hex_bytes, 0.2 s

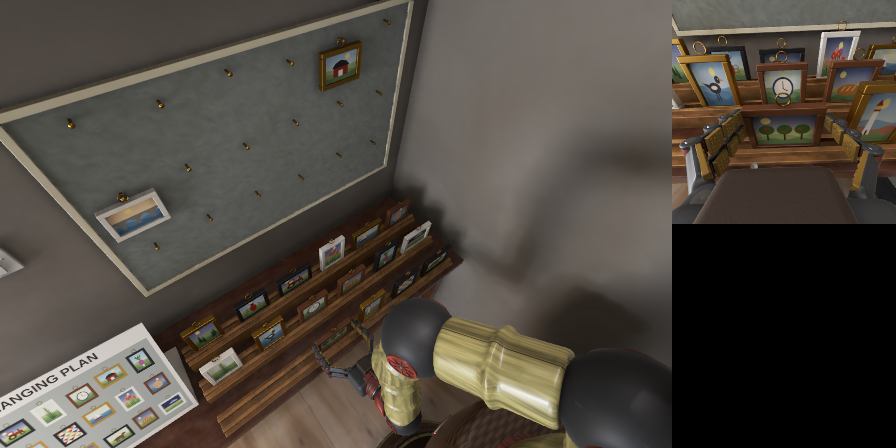R 5 964 363, -58 26 77, 80 -1 60, 119. Base. Camera 1037, 1 78 63, 100 -1 0

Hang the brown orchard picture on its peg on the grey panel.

8A37FE7D58008008002E5800800800
